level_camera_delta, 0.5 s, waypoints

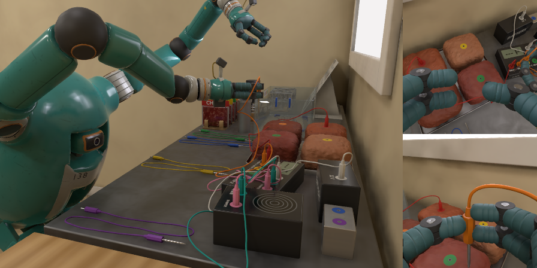R 162 120 911, 98 5 20, 20 -6 -98, 3, tips 0 -12 129, 12 8 131, -12 9 131. L 184 -3 1073, 49 67 -56, -75 0 -66, 22, tips 0 20 130, 12 -19 131, -12 -20 131. Base. Camera 346, 0 26 97, 100 1 0

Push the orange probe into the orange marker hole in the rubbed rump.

R499500500500500500497t500520486i500483489m500482489 L500500500500500500499t500501500i500499500m500500499 B500502500
